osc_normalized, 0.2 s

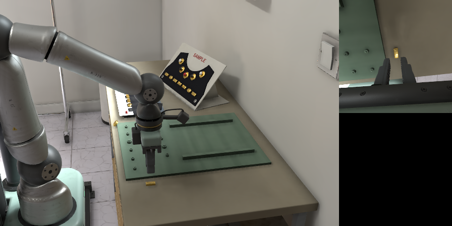R 333 -81 62, 0 0 -100, -4 -100 0, 20. Camera 213 -959 671, 17 87 -45, 98 -19 0

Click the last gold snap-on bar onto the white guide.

[-0.002, -0.008, -0.005, 0.007, 0.002, -0.004, 0.63]
